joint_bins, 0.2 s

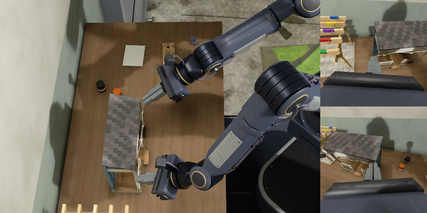R joints -49 92 31 37 120 -18 19, 447 511 160, 34 79 -51, 92 -39 0, 1. L joints 84 20 5 106 99 34 41, 276 686 139, 68 44 -59, 54 -84 0, 0. Torso joints 518. Camera -236 966 1451, 42 -31 -85, -67 -74 -7

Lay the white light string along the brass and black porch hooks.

128 128 128 128 128 128 128 0 127 127 129 130 131 127 126 0 128
